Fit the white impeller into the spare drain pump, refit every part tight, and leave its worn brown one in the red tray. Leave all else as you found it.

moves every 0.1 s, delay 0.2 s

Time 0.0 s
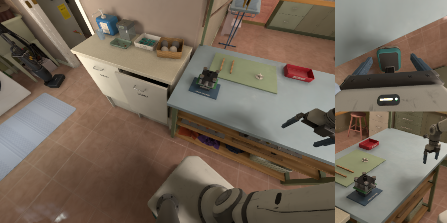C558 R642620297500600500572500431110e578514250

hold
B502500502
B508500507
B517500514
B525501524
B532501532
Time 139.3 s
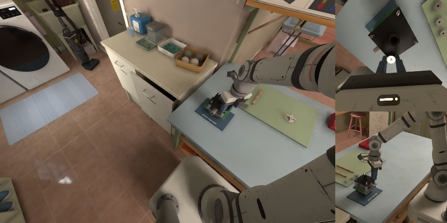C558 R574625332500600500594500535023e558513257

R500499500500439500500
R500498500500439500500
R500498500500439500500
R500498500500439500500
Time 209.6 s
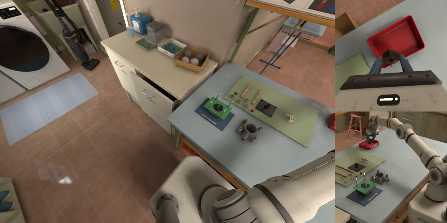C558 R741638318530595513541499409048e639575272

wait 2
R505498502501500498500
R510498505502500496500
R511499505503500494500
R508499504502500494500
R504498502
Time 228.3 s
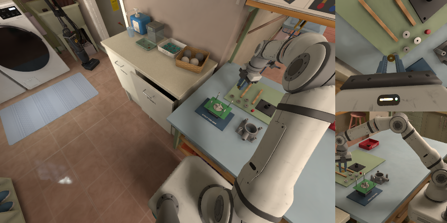C558 R610631377500600500517500401022e580539298

R462479467500483500500
R460484465500483500500
R459488464499483501500
R460493465499483501500
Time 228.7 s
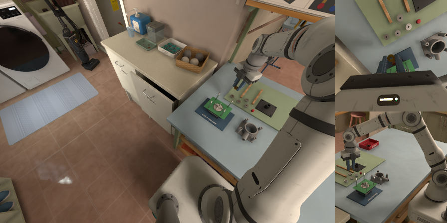C558 R595620364501600501541500409022e570526284

R464497468499483500500
R469500473500483500500
R478503481500486501500
R487504489500489501500
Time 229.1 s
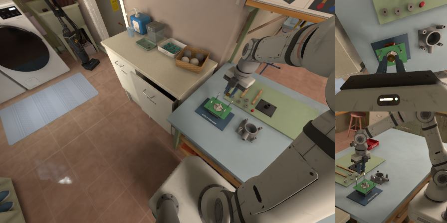C558 R579617350501600500562500422022e562517270

R494502495499494500500
hold
R500500500500500500500
R500500500
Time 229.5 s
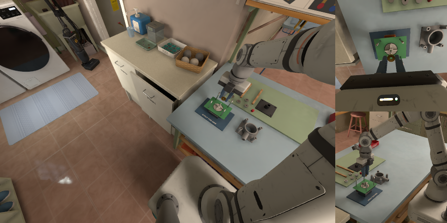C558 R574619345500600500572500431022e559515265

hold
hold
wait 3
R500509500
R500519500
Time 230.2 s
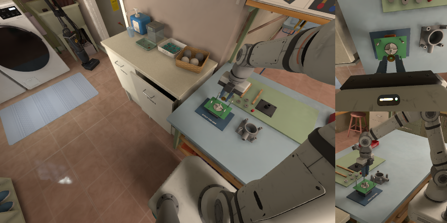C558 R574619345500600500572500431022e559515265

R500524500
R500522500
R500516499
R500511500
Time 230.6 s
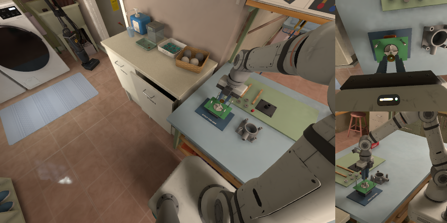C558 R574625345500600500572500431022e560517268

R500508500
R500508500
R500507500
R500506500
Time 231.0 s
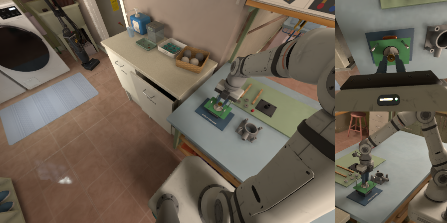C558 R574631346500600500572500431022e560518272

R500504500
hold
hold
R500500499500500500511
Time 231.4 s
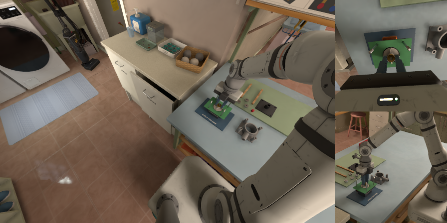C558 R574633345500600500572500431022e560518273

hold
R500500500
hold
hold
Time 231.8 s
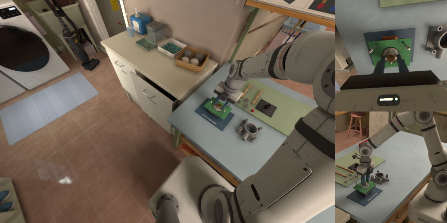C558 R574633345500600500572500431033e560518273

hold
R500487500
R500475500
R500467500
R503468500500500500492
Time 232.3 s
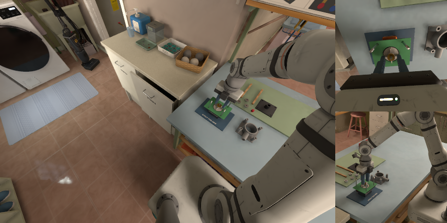C558 R574630345500600500572500431033e560518272

R516475501
R532485501
R546496502
R553503502
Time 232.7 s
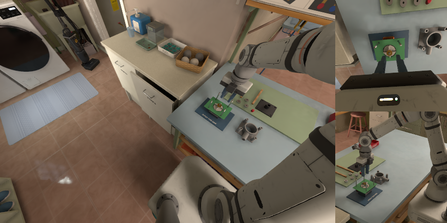C558 R578618346500600500572500431025e560516266

R555509503
R555514503
R554520502
R552524502
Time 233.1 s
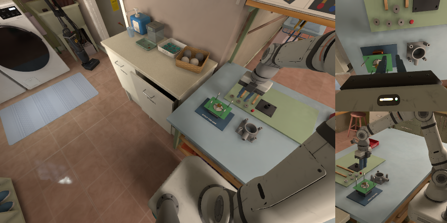C558 R600620346500600500572500431025e568518270

R548529502
R542534502
R533536501
R523534500
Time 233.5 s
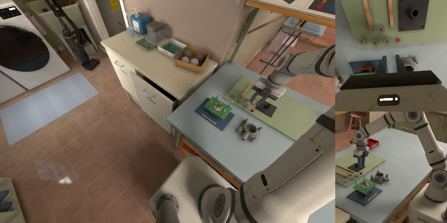C558 R619629347500600500572500431025e579524278

R513527500
R506518500
R502509500
hold
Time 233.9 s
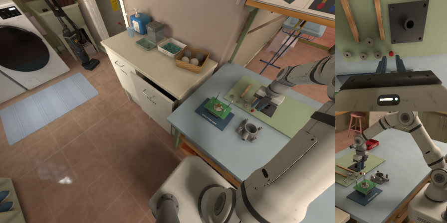C558 R630644347500600500572500431025e587531284

hold
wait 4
R500506500
R500512500
R500514500
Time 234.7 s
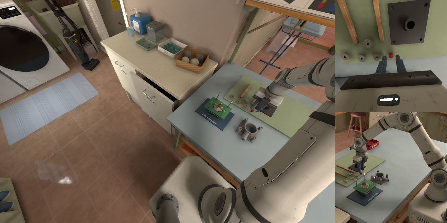C558 R630645347500600500572500431025e588532285

R499510500500499500484
R499506500
R500503500500500500500
hold
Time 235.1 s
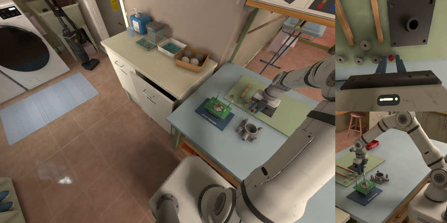C558 R630650347500600500573500431025e590534287

hold
hold
R500500500500500500494
hold
R500500500500500500504
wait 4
R499489500
R498477500
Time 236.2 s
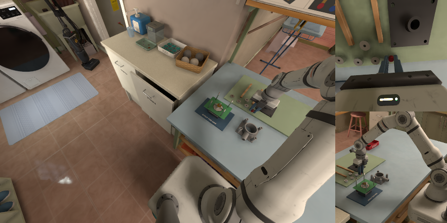C558 R630651348500600500573500431014e590534288

R490465499
R481458499
R470457499
R462461498
